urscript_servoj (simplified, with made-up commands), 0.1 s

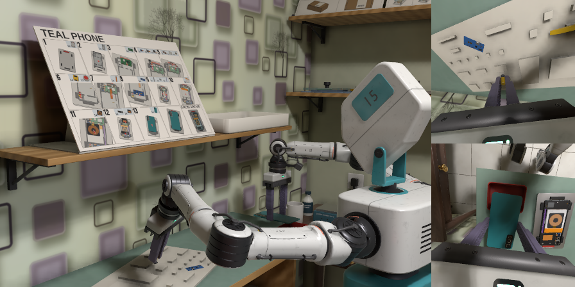R joints 114 13 -110 55 -62 92 -151, 576 -118 55, 0 0 -100, -17 99 0, 78. L joints 127 78 -114 97 -88 74 -140, 527 457 49, 47 -4 -88, -31 93 -20, 12. Torso joints 199. Base. Camera -555 1161 541, 75 -65 -13, -65 -76 1
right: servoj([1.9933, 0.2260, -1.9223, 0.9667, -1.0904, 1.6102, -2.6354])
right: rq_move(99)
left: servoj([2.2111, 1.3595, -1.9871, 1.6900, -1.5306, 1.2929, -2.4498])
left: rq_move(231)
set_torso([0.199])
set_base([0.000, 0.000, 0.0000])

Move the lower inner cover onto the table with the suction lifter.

right: servoj([1.9890, 0.3128, -1.9381, 0.9537, -1.1137, 1.6216, -2.6804])
right: rq_move(118)
left: servoj([2.2557, 1.2934, -2.0213, 1.8153, -1.5555, 1.3122, -2.2700])
left: rq_move(255)
